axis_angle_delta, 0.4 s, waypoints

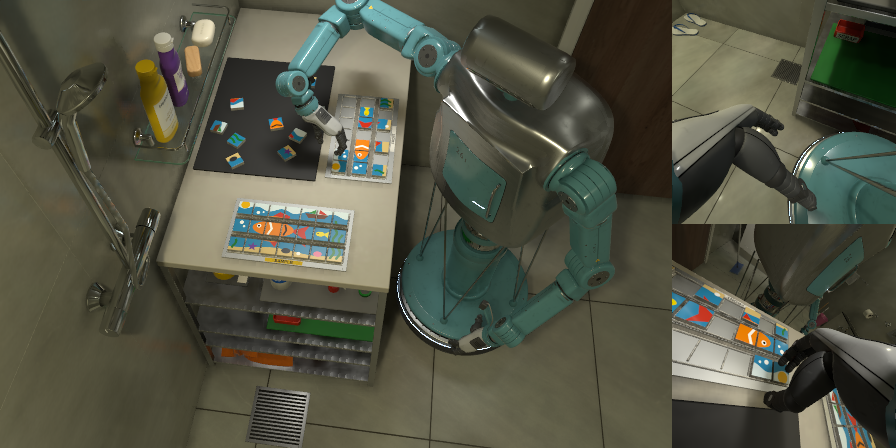R 318 -375 866, 0 0 -100, -39 92 0, 44, tips 15 17 124, 21 77 125, 4 76 125. L 213 190 472, -42 -51 -75, -87 -3 50, 96, tips 15 12 123, 21 -106 124, 4 -106 125. Base. Camera 954 572 2219, -31 -44 -84, -82 57 0

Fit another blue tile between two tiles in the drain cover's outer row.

right position: 3.1 -1.9 0.0; rotation: 0.01 -0.01 -1.00 26.6; gripper: 4.4; thumb: 0.0 0.0 0.0; index: 0.0 -0.1 0.0; middle: 0.0 0.0 0.0
base: 0.0 0.0 0.0
